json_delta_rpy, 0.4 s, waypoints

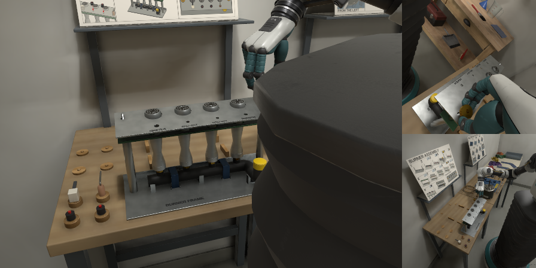R 364 -282 212, 1 0 -100, 21 98 0, 18, tips 15 30 124, 23 62 125, 6 63 125, -11 43 56, -22 42 51. Base. Camera 52 248 393, 62 -65 -44, -73 -68 -2

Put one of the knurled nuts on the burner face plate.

{"arm": {"position": {"x": 1.1, "y": -0.4, "z": -1.0}, "rotation": {"roll": 0.1, "pitch": 0.0, "yaw": 0.0}, "grip": 0.04, "thumb": {"thumb_x": 1.0, "thumb_y": 13.2, "thumb_z": -3.9}, "index": {"index_x": -0.9, "index_y": -5.4, "index_z": -1.6}, "middle": {"middle_x": -0.2, "middle_y": -7.0, "middle_z": -2.9}, "ring": {"ring_x": -0.2, "ring_y": 0.2, "ring_z": -0.4}, "little": {"little_x": 0.7, "little_y": -0.9, "little_z": 0.7}}}
